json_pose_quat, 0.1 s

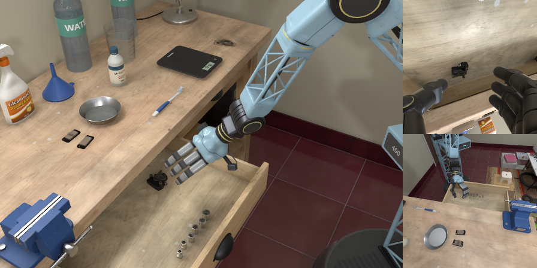R 735 -274 848, 61 -23 -76, 68 64 35, 80, tips 0 -53 176, 30 51 178, 0 50 178, -30 50 178. Camera 935 711 1823, -19 -74 -64, -97 25 0
{"arm": {"position": [0.735, -0.274, 0.848], "rotation": [0.343, 0.423, 0.838, 0.039], "gripper": 0.080, "thumb": [0.000, -0.053, 0.176], "index": [0.030, 0.051, 0.178], "middle": [0.000, 0.050, 0.178], "ring": [-0.030, 0.050, 0.178]}}

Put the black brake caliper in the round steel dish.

{"arm": {"position": [0.745, -0.308, 0.837], "rotation": [0.302, 0.391, 0.869, 0.017], "index": [0.030, 0.051, 0.179]}}
